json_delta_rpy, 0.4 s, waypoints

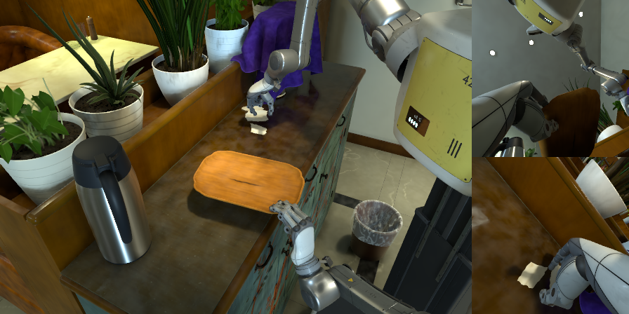R 264 -623 1025, -24 -4 -97, 77 -62 -17, 27, tips 14 21 134, 16 81 136, 7 47 81, -11 43 72. L 390 -143 1026, 36 -92 17, 15 -13 -98, 0, tips 17 -41 133, 22 -59 134, 2 -55 134, -12 -61 131. Camera 681 456 1703, -22 -76 -61, -96 29 -2

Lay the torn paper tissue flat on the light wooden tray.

{"right": {"position": {"x": -0.9, "y": -0.3, "z": -45.9}, "rotation": {"roll": -0.1, "pitch": -0.1, "yaw": 0.0}, "thumb": {"thumb_x": -0.3, "thumb_y": 0.2, "thumb_z": 0.0}, "index": {"index_x": -0.1, "index_y": 0.1, "index_z": 0.0}, "middle": {"middle_x": -0.1, "middle_y": -0.1, "middle_z": -0.4}, "ring": {"ring_x": -0.2, "ring_y": 0.0, "ring_z": -0.5}}, "left": {"position": {"x": -1.0, "y": -0.3, "z": 2.6}, "rotation": {"roll": 2.0, "pitch": -1.9, "yaw": 0.0}, "thumb": {"thumb_x": 2.0, "thumb_y": -38.9, "thumb_z": -21.9}, "index": {"index_x": -0.8, "index_y": 18.4, "index_z": -8.8}, "middle": {"middle_x": 3.1, "middle_y": 12.2, "middle_z": -6.7}, "ring": {"ring_x": 0.7, "ring_y": 3.1, "ring_z": -1.1}}}
